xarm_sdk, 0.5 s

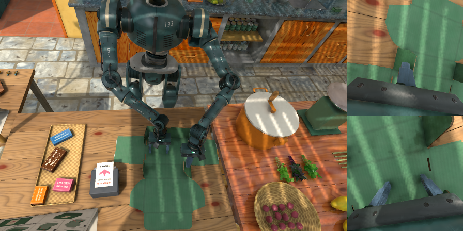R 521 60 17, 27 1 -96, 3 -100 0, 80. L 609 210 63, 38 -7 -92, 3 -100 9, 0. Base. Camera 991 22 1023, -57 10 -81, 0 99 12
right.set_servo_cartesian([521.4, 59.8, 16.8, 180.0, -15.5, 1.6])
right.set_gripper_position(616)
left.set_servo_cartesian([609.3, 209.8, 63.0, 174.5, -21.8, 4.0])
left.set_gripper_position(0)
base.move(0.0, 0.0, 0.0)

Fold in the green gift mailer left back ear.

right.set_servo_cartesian([521.2, 58.5, 3.0, 179.9, -15.1, 1.6])
right.set_gripper_position(619)
left.set_servo_cartesian([610.7, 189.8, 20.0, 171.2, -22.9, 5.3])
left.set_gripper_position(3)
base.move(0.1, 0.0, 0.0)
